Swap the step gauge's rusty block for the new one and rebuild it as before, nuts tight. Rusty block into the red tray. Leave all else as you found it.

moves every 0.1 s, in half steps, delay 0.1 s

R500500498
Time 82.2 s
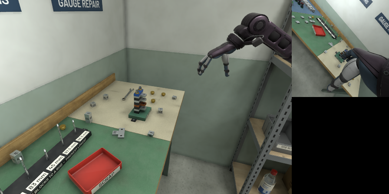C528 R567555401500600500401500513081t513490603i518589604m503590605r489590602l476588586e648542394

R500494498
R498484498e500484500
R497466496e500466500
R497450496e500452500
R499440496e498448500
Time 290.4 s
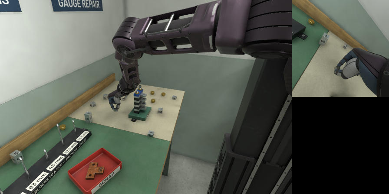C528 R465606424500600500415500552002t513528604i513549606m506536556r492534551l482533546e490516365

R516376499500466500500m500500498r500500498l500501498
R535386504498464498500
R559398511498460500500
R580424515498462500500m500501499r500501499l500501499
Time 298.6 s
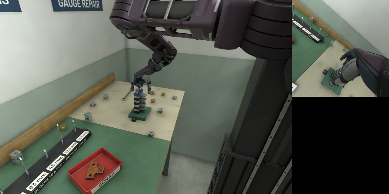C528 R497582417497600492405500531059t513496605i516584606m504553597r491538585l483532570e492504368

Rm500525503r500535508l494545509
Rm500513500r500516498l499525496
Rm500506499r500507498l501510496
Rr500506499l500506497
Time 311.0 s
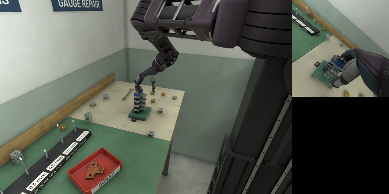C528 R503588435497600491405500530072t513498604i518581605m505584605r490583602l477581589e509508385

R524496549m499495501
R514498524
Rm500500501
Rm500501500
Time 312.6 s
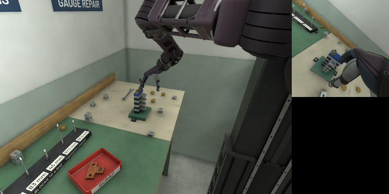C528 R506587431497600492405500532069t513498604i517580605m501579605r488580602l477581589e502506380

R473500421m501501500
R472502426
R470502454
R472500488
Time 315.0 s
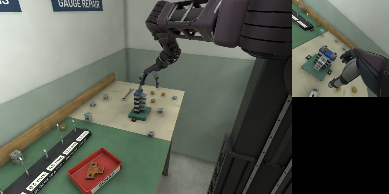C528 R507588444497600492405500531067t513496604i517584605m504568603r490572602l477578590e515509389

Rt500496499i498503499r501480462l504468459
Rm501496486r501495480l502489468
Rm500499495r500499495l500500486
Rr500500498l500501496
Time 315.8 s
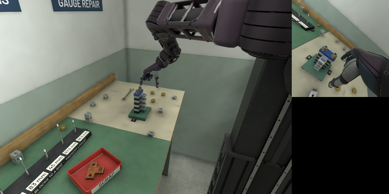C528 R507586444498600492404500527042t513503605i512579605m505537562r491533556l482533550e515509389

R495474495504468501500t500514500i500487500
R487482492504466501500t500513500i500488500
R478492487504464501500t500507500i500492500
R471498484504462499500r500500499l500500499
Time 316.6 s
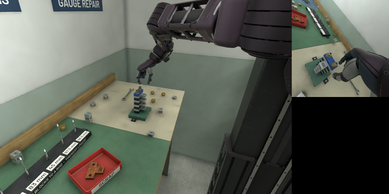C528 R499583441500600498402500481017t513518605i513560605m505537562r491533555l482532550e517510390

R480506489504468499500t500507499i500494499m500500499r500501499l500501499e520516511
R489514492502476500500t499499500i499501500m500500501r500500501l500500501e527524514
R497520492500482500500t500499500
R501522494500486502500
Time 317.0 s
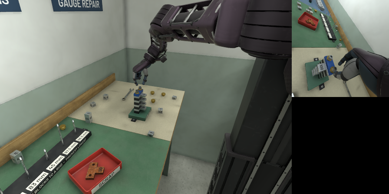C528 R495585440501600500407501462011t513523604i513556605m505536562r492534555l482533550e521514392

R501518496500488502500
hold
hold
hold
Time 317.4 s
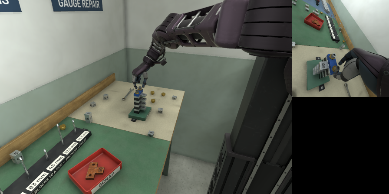C528 R495588440500600500410500456014t513521604i512558605m505537562r492534556l482533550e524518393

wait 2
R503498493
hold
R503496493
hold
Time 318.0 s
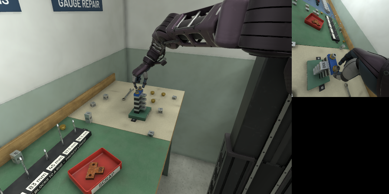C528 R495588440500600500410500457014t513521604i512558605m505537563r492534556l482533550e523517393

hold
hold
Rt500505500i500497500
hold
Ri500496500
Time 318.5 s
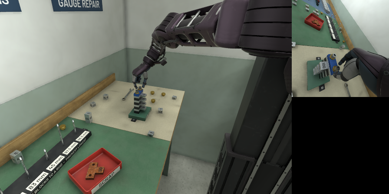C528 R495588440500600500410500457010t513524604i513556605m505536562r492534556l482533550e523517392

Rt500504500i500496500
Rt500504500
Rt500504500i501496500
Rt500499500i501496500
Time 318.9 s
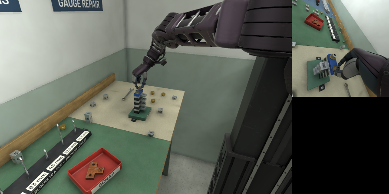C528 R495588440500600500410500457005t513527605i513552605m505536562r492534556l482533550e523517393

hold
Rt500502500i499500500
Rt501514496i501489496m500500499r500500499l500500499
Rt503526490i504479490m500500497r500500497l500500498
Rt504532484i506472484l501500498
Rm500500497l501500498
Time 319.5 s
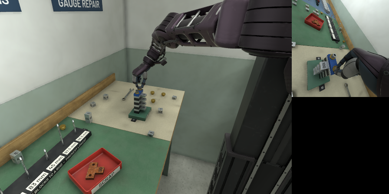C528 R495588440500600500410500457002t513529604i513549605m505537561r492534555l482533549e523517392

Rm500500497r500500498l501501498
Rr500500498
Rm500500497r500500498l500500498
hold
Rm500500497r500500498l500500498
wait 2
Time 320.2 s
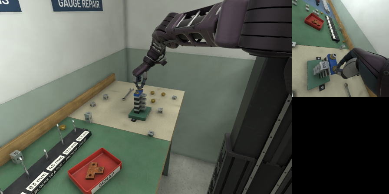C528 R495588440500600500410500457001t513530604i513549605m506537555r492533550l482533545e523517392

R501498496500502500500m500501498r500501498l500501498
R501498496500512500500
R501498496500522500500
R501498494502530500500
R501498494500532500500r500501499l500501499
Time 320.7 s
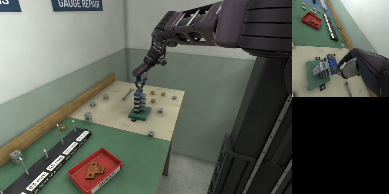C528 R495588440500600500406500465001t512530604i513549605m506538553r492534548l482534543e520514391

R501498496500530500500
R499498496500528500500
R499498496500526500500
R499498496500526500500
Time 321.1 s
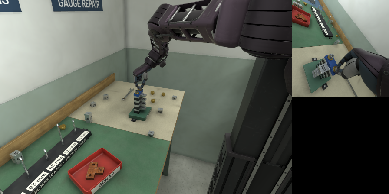C528 R495588439500600500401500484001t509530604i514548604m506538553r492535547l482535542e515510389

R500498498500526500500t509530484r499501500
R500496498502526500500e475498486
R502498498502526500500
R502498498500526500500t512530485i505474486
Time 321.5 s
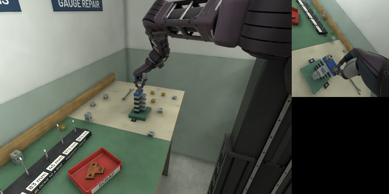C528 R495588439500600500400500499000t508530604i514548604m506538553r491536547l482535542e512509387

R502498498500528500500e479500485
R502496500500530500500
R502498498500536500500t514531484e469506475
R502498498500540500500
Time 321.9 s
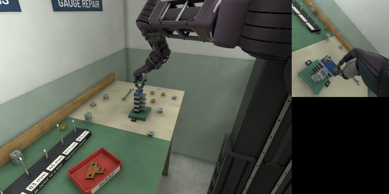C528 R495588439500600500402500519000t507530604i514547604m506538553r491536547l482535542e506509383

R502498498502542500500
R502496498502540500500
R504498497500532500500t516531483i505475486e478502477
R504498497500522498500
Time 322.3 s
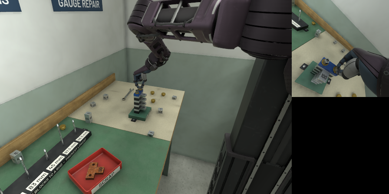C528 R495588439500600500409500541000t507530603i514547604m506538553r491536547l482535542e501509379

R504498497500516498500
R504496497500516500500
R504496497500516500500t518531483e488510486
R504496497500514500500
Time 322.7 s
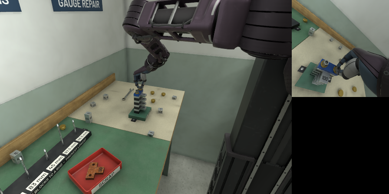C528 R495588439500600499416500554000t506530603i514548604m506538553r491536547l482535542e498510376

R501498496500496500500e505498507
hold
Rt519532482
hold
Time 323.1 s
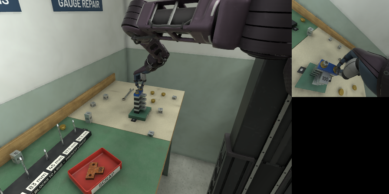C528 R495588439500600499415500553000t508530604i514548604m506538553r491536547l482535542e499509376

R501498496
Rt512522491i502483493
Rt503506499i500496499
Rt499498500i498501500
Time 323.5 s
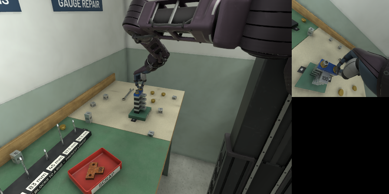C528 R495588440500600499415500553000t509530604i516548605m506538553r491536547l482535542e499509376

Rt498495500i494504500
Rt500492500i497506500m500500501r500500501l500500501
Rt504491500i498510500m500499504l500499503
Rt504493500i498507500m500500505r500498505l501497503
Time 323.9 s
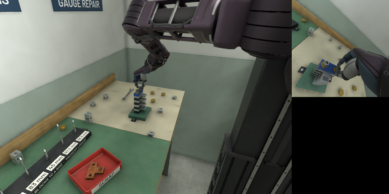C528 R495588439500600499415500553009t508524604i514553605m506538553r491536548l481535543e498509376

Rt504497500i499503500m500500505r500499503l500499503
R502496498500498500500t502500500m500500505r501497504l501498503
R501490496500490500500m500500502r501498503l501500504
R502482498502480500500m500500502r500499503
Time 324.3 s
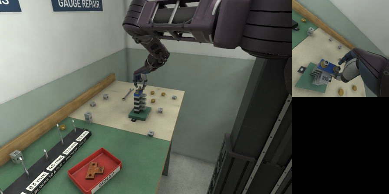C528 R495588439500600499415500553015t512520604i513558605m506537560r492533552l482533547e499509376

R504476497502470500500m500500502
R501474496500466500500l500500501
R498478488500462500500r500501501
R495486481500462502500
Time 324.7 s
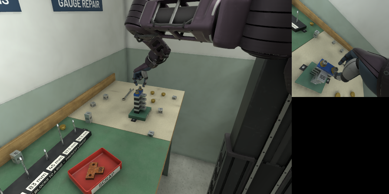C528 R495584439500600500407500536015t512520604i513558605m506537562r492533554l482533549e501508378

R494494475500460502500
R493498469500460500500
R491500467500458500500
R491500467500458500500
